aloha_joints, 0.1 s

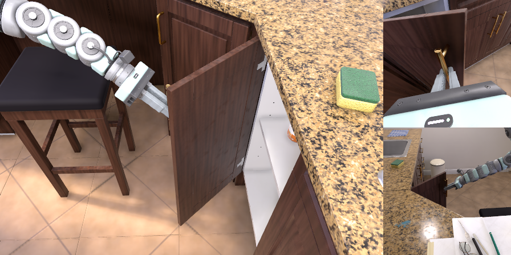R joints -1 -8 -23 23 -94 -8 59, 521 76 754, 76 -29 -58, -35 -94 0, 12. Torso joints 450. Base. Camera 556 -473 1288, 2 67 -74, 100 -4 0
[-0.023, -0.133, -0.403, 0.399, -1.644, -0.132, 1.021, 0.11, 0.450, 0.000, 0.000, 0.000]

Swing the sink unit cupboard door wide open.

[-0.223, -0.112, -0.412, 0.379, -1.843, -0.207, 1.327, 0.00, 0.450, 0.000, 0.000, 0.000]
